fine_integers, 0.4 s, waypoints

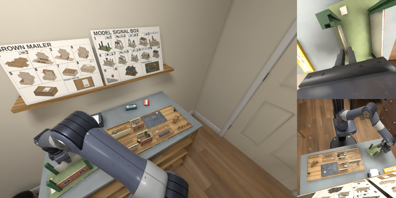R 505 373 71, 0 -1 -100, -98 -18 0, 13. Base. Camera 16 112 755, 68 -39 -62, -50 -87 0
50470,37314,7055,24117,-20039,15,1290,0,0,0

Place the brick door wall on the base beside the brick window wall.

50492,36935,11693,24127,-20046,19,1290,4,-2,0
